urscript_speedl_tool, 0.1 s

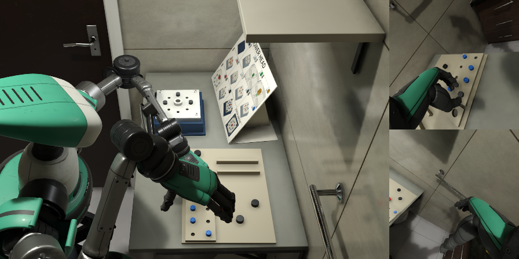R 8 669 491, 0 100 0, 100 0 1, 96, tips 15 -12 123, 21 106 124, 4 106 125, -13 107 122, -28 104 102. L 2 1097 868, 1 100 -1, -77 2 63, 25, tips 15 -27 125, 24 -67 125, 7 -66 125, -10 -40 66, -21 -39 60. Base. Camera 1154, 1 69 72, 100 -1 0

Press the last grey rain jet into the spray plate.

speedl(in_tool([0.000, 0.000, 0.000, 0.00, 0.00, 0.00]), a=5) # right
rq_move(0) # right
set_thumb([0.000, 0.000, 0.000]) # right
set_index([0.000, 0.000, 0.000]) # right
set_middle([0.000, 0.000, 0.000]) # right
set_ring([0.000, 0.000, 0.000]) # right
set_little([0.000, 0.000, 0.000]) # right
speedl(in_tool([0.000, 0.000, 0.000, 0.00, 0.00, 0.00]), a=5) # left
rq_move(190) # left
set_thumb([0.000, 0.000, 0.000]) # left
set_index([0.000, 0.000, 0.000]) # left
set_middle([0.000, 0.000, 0.000]) # left
set_ring([0.000, 0.000, 0.000]) # left
set_little([0.000, 0.000, 0.000]) # left
set_base([0.000, 0.000, 0.00])
